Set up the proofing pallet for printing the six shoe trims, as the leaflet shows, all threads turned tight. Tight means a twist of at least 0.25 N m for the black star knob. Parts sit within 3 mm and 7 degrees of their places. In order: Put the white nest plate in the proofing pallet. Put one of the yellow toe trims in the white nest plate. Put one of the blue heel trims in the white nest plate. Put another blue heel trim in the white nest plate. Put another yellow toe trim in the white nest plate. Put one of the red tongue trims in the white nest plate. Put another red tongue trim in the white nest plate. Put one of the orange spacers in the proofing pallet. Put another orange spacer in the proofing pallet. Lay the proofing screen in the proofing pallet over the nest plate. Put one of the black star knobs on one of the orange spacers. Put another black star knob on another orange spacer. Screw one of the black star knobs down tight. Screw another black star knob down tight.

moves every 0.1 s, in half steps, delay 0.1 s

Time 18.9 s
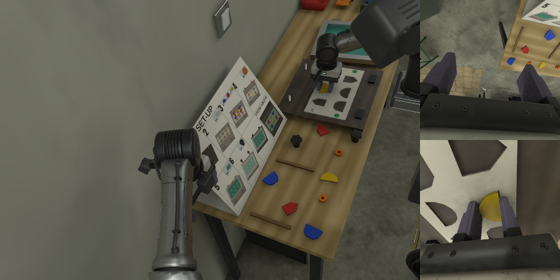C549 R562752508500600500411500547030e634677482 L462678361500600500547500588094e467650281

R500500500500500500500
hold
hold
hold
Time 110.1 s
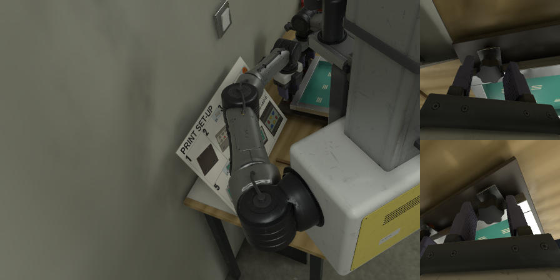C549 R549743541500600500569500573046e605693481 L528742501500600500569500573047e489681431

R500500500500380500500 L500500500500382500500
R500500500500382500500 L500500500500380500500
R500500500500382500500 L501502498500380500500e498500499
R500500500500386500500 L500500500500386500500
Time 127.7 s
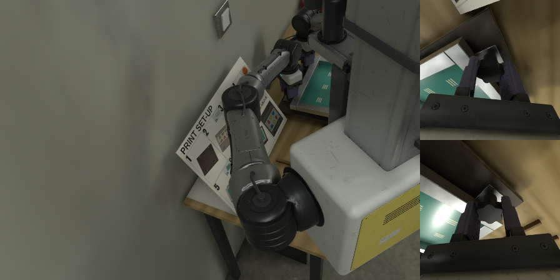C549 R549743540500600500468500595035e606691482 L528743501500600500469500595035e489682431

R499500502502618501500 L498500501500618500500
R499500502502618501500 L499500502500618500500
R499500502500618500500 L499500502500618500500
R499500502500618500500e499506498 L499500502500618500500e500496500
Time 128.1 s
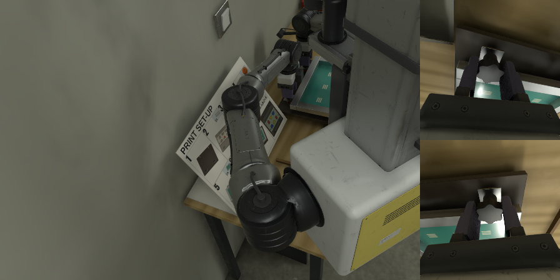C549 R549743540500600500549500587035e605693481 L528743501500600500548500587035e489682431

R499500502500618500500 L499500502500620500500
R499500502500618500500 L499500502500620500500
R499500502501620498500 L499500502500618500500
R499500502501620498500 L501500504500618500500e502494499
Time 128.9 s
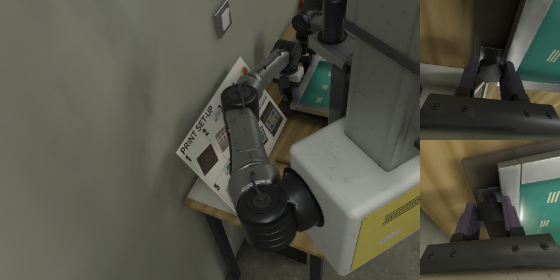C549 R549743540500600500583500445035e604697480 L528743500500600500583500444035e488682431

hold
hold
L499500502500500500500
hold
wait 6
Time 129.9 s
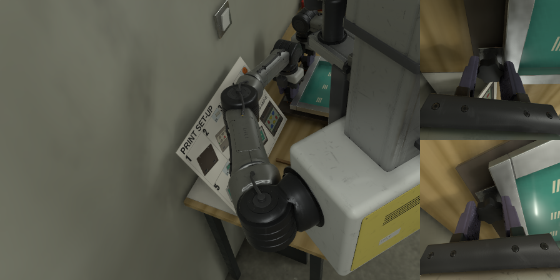C549 R549743540500600500577500436035e604697480 L528743501500600500576500435035e488682431

hold
R499500502500500500511 L499500502500500500511
hold
hold
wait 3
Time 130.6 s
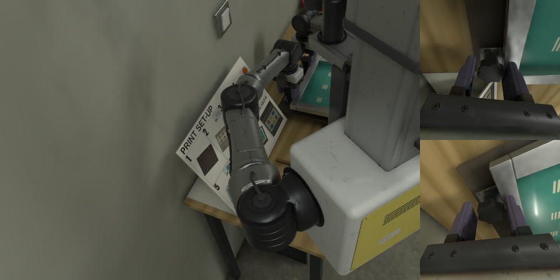C549 R549743541500600500577500436046e604697480 L528743501500600500576500435046e488682431

R501500498500486500500 L501500498500486500500
R500500500500444500500 L502500501500444500500
R500500500501404498500 L502500501500404500500
R500500500501386498500 L504500501500384500500e506498502
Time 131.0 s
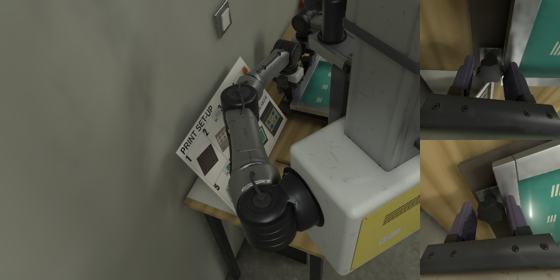C549 R549743541500600500586500448046e604697480 L528743501500600500585500448046e488682431

R500500500500382500500 L502500501500382500500
R500500500500382500500 L500500500500382500500
R500500500500382500500 L500500500501382498500
R500500500500382500500e503484505 L500500500500382500500e498500499
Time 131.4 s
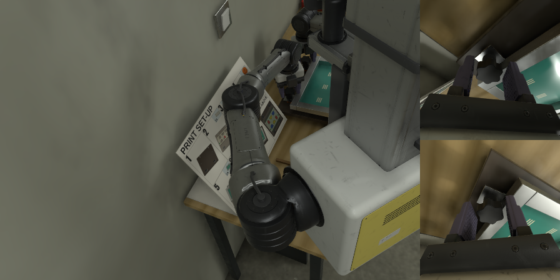C549 R549743541500600500596500527046e605695481 L528743501500600500596500527046e489682431

R500500500498382499500 L500500500500382500500
R501498502500382500500 L500500500500382500500
R502500501500382500500 L500502500500382500500e499500498
R500500500500382500500 L498502499500380500500
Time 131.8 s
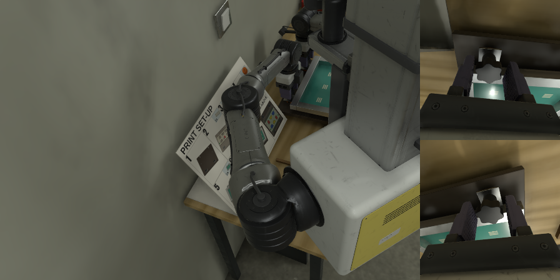C549 R549743541500600500545500589046e605693481 L528743501500600500545500589046e488683431

R500500500500382500500 L500500500500382500500
R500500500500382500500 L500500500500382500500
R500500500500396500500 L500500500500396500500e500498500
R500500500500436500500 L500500500500436500500
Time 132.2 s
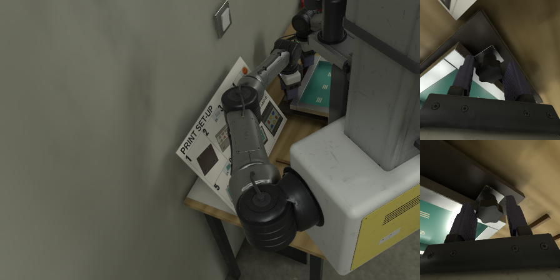C549 R549743541500600500464500593046e606692482 L528743501500600500464500593046e489684431

R500500500
hold
hold
R500500500500500500478 L500500500500500500478
L500500500
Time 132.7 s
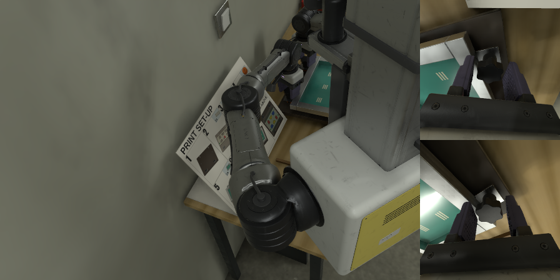C549 R549743541500600500439500580046e606691482 L528743501500600500439500580046e489683431

hold
hold
hold
hold
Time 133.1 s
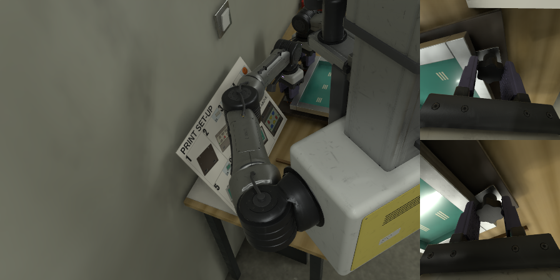C549 R549743541500600500439500579035e606691482 L528743501500600500439500579036e489683431

R498500499500514500500 L500500500500514500500
R498500499500556500500e502498499 L500500500500556500500
R498500499500596500500 L500500500500596500500
R498500499500614500500 L500500500500614500500
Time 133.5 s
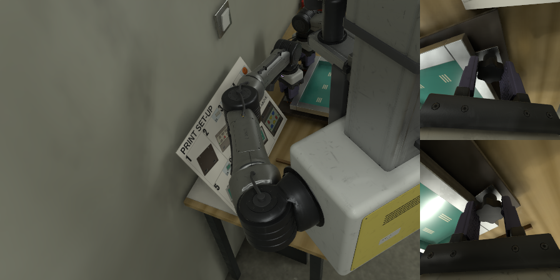C549 R549743541500600500452500588035e606691482 L528743501500600500452500588035e489683431

R498500501500618500500 L500500500500618500500
R498500501500618500500 L499500502500618500500e500492500
R498500501500618500500 L499500502500618500500
R498500501500618500500e498504499 L499500502500618500500
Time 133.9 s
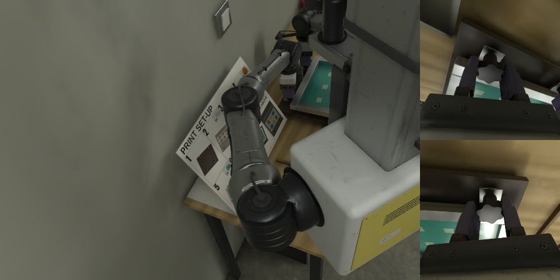C549 R549743540500600500532500595035e606693481 L528743501500600500531500595035e489683431

R499500502500618500500 L499500502500618500500
R499500502500618500500 L499500502500620500500
R499500502500618500500 L499500502500620500500
R499500502500620500500 L501500502500618500500e501496498
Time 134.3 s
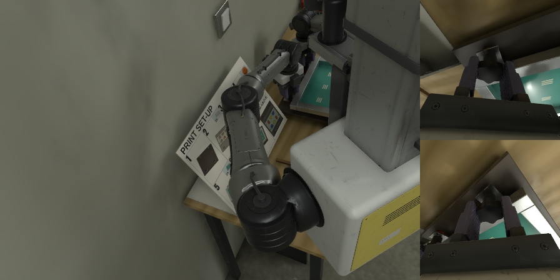C549 R549743540500600500591500541035e605695481 L528743501500600500591500541035e488683431

R499500502500618500500 L501500502500618500500
R499500502500618500500 L501500502500618500500
R499500502500604500500 L501500502500604500500
R499500502500564500500e496500501 L501500502500564500500e501496502
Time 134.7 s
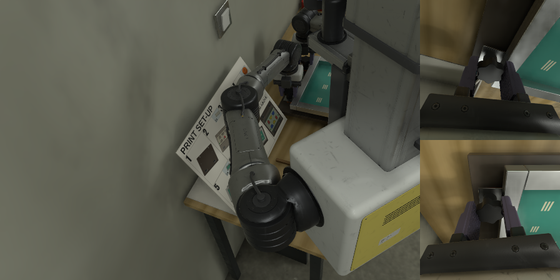C549 R549743540500600500592500460035e605697480 L528743501500600500591500459035e488683431

hold
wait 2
L499500502500500500500
hold
hold
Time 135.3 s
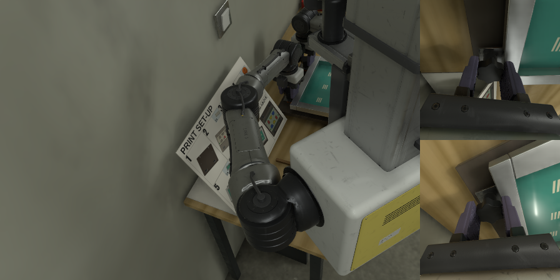C549 R549743540500600500577500436035e604697480 L528743501500600500576500435035e488682431

hold
L499500502500500500500
hold
hold
hold
R501500502500500500511 L499500502500500500511
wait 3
R498500499500496500500 L501500498500496500500
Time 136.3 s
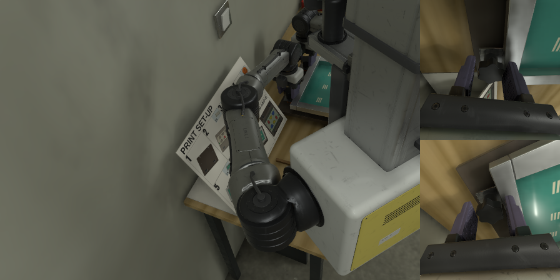C549 R549743541500600500577500436046e604697480 L528743501500600500576500435046e488682431

R498500499500462500500 L502500499500460500500
R500500500500418500500 L502500501500416500500
R502500501500390500500 L503500503500390500500
R500500500500384500500 L502500501500384500500e502498501
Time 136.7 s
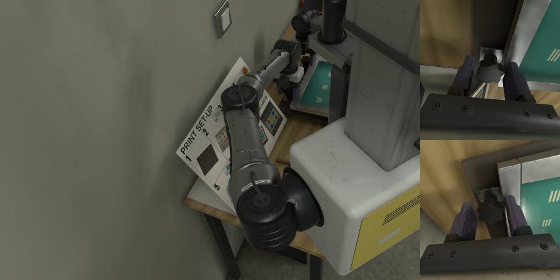C549 R549743541500600500591500459046e604697480 L528743501500600500591500458046e488682431

R498500499500382500500 L501500498500382500500
R500500500500382500500 L498500499500382500500
R500500500500382500500e503486505 L500502500501382498500
R500500500501382498500 L502500501501382498500
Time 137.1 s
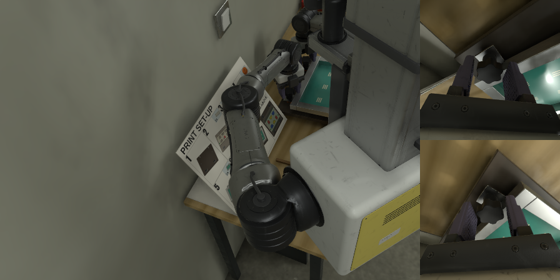C549 R549743541500600500592500539046e605695481 L528743501500600500592500539046e489683431

R500500500500382500500 L500500500500382500500e500496500
R500500500500382500500 L498500499500382500500
R502500501500382500500 L500500500500382500500
R500500500500382500500 L500500500500380500500
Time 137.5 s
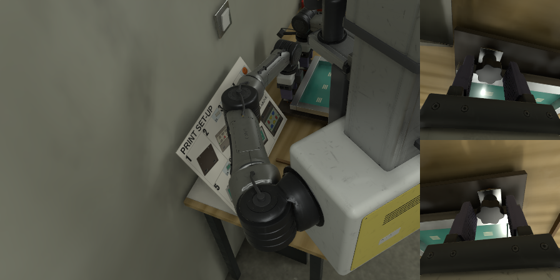C549 R549743541500600500533500594046e605693481 L528743501500600500533500594046e488683431

R500500500500382500500 L500500500500382500500e500498500
R500498500500384500500 L500500500500386500500
R500500500500420500500e503488503 L499500502500420500500
R500500500500464500500 L500500500500462500500
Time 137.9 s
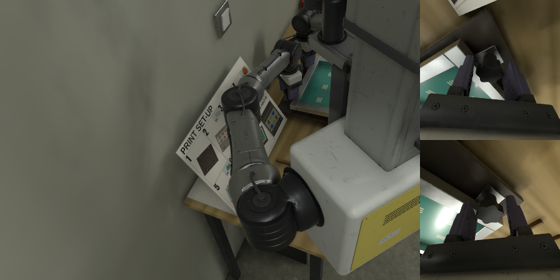C549 R549743541500600500453500588046e606692482 L528743501500600500453500588046e489683431

hold
L500500500
R498500499500500500478 L500500500500502500478
hold
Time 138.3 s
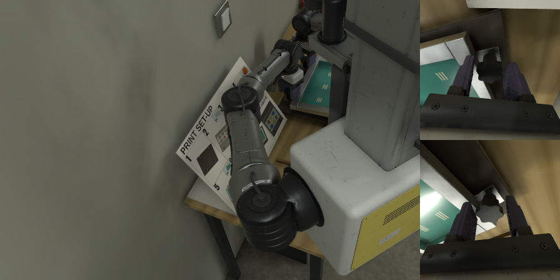C549 R549743541500600500439500580046e606690482 L528743501500600500439500579046e489683431

hold
hold
hold
hold
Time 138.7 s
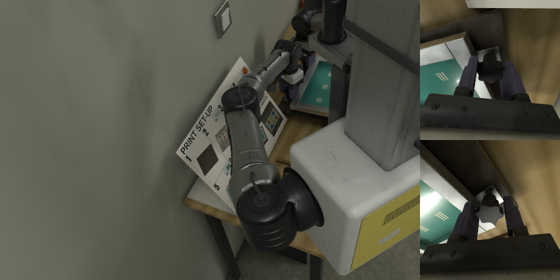C549 R549743541500600500439500579036e606690482 L528743501500600500440500580035e489684431

R499500502500504500500 L500500500500502500500
R499500502500538500500 L500500500500536500500
R499500502502582501500 L500500500500582500500
R499500502500610500500 L500500500500612500500e498498499
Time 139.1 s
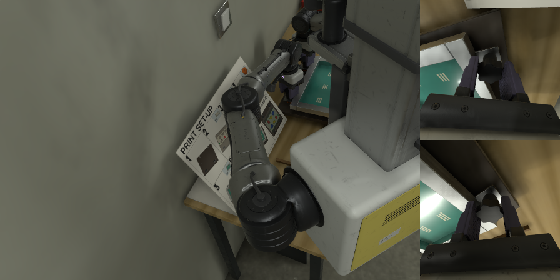C549 R549743540500600500447500585034e606691482 L528743501500600500446500584035e489684431

R499500502500618500500 L500500500500618500500
R499500502500620500500 L499500502500618500500
R499500502500620500500 L499500502500618500500e500496500
R499500502500618500500 L499500502500618500500
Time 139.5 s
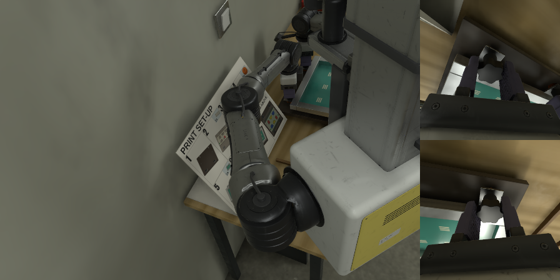C549 R549743540500600500523500597034e605693482 L528743501500600500524500597035e488684431

R499500502500618500500e499506498 L499500502500618500500
R499500502500618500500 L499500502500618500500
R499500502500618500500 L499500502500618500500
R499500502500618500500 L501500502500618500500e505494504
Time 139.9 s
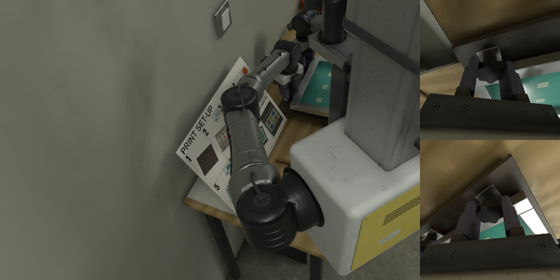C549 R549743540500600500588500548034e605694481 L528743501500600500588500548035e488683431

R499500502500618500500 L501500502500618500500
R499500502500618500500e497508497 L501500502500620500500
R500500500500616500500 L501500502500616500500
R499500502500582500500 L501500502500582500500
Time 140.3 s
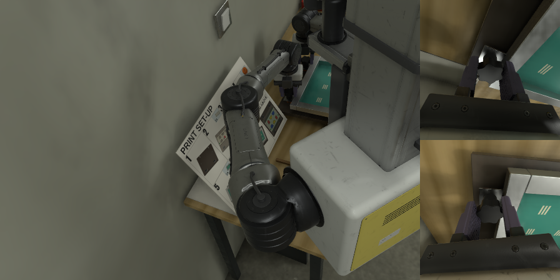C549 R549743540500600500595500468034e605697480 L528743501500600500595500467035e488682431

R499500502500536500500 L501500502500536500500
R499500502500508500500 L503500503500508500500
hold
hold
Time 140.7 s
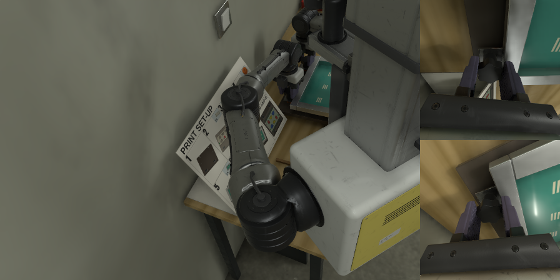C549 R549743540500600500577500436034e604698480 L528743501500600500577500436035e488683431

L501500502500500500500
hold
hold
hold
R500500500500498500511 L501500502500498500511
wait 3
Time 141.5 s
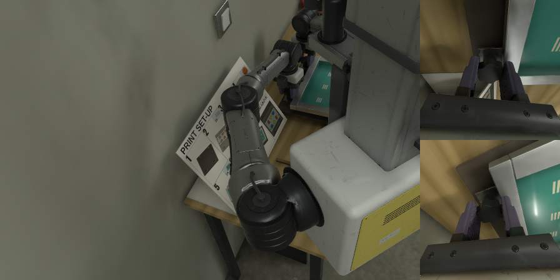C549 R549743540500600500577500436034e604698480 L528743501500600500576500435035e488683431

hold
L500500500500500500500
hold
R500500500500472500500 L500500500500470500500
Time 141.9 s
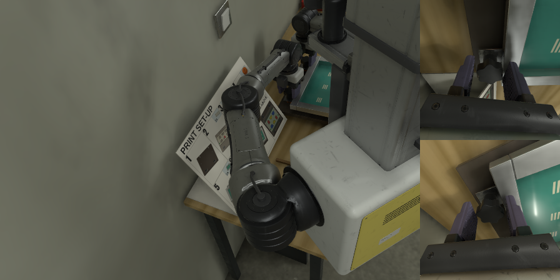C549 R549743540500600500577500436045e604698480 L528743501500600500576500435046e489683431

R499500502500428500500 L502500501500424500500
R499500502500394500500 L502500501500392500500
R500500500500382500500 L500500500500384500500e500502500
R500500500500382500500 L500500500500382500500
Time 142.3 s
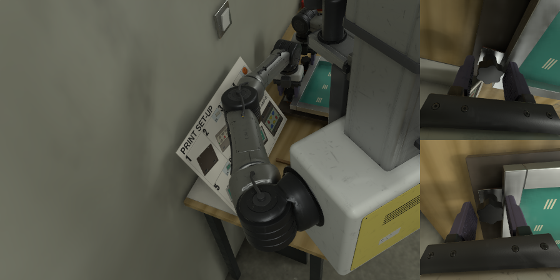C549 R549743541500600500596500474045e604697480 L528743501500600500597500474046e489683431

R500500500500382500500 L500500500500382500500e498496499
R500500500500382500500 L500500500500382500500
R500500500500382500500e503486505 L500500500500382500500
R500500500500382500500 L500500500500382500500
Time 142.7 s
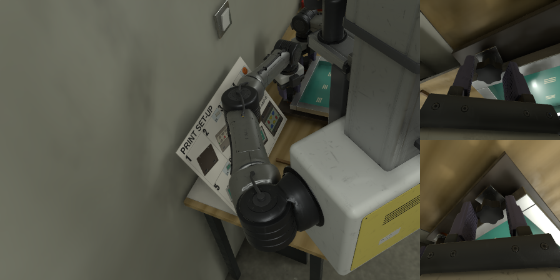C549 R549744541500600500584500554045e605695481 L528743501500600500584500554046e489683431

R500500500500382500500 L500500500500382500500
R500500500500382500500 L500500500500382500500e500500500
R500498500500382500500 L500500500500382500500
R500500500500382500500 L500500500500382500500
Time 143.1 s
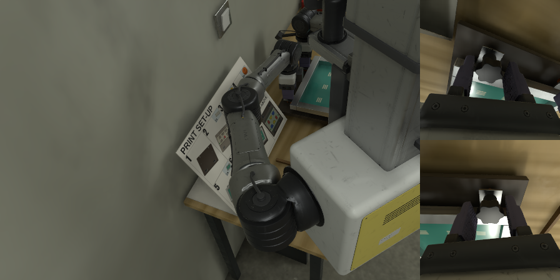C549 R549744541500600500517500599045e605693481 L528744501500600500517500598046e489684431

R500500500500382500500 L500500500500382500500
R500500500502410501500e503488503 L500500500500410500500e498498499
R500500500502454501500 L500500500500454500500
R502500501500488500500
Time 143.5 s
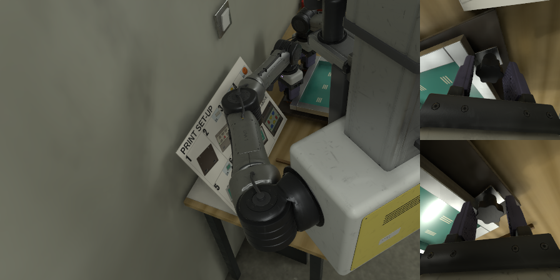C549 R549743541500600500443500582045e606691482 L528743501500600500444500583046e489685430

R500500500
R498500499500502500478 L500500500500502500478
hold
L500500500
